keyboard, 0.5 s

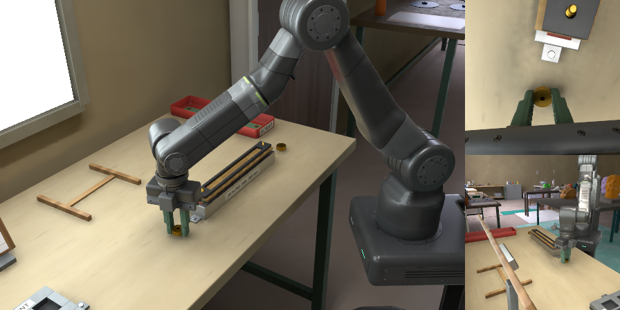R -141 689 895, 1 100 0, 95 -1 -30, 25. Base. Camera 705, -1 49 87, 100 3 0

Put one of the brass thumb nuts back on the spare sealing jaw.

> d2 r57 w2 q31 x25
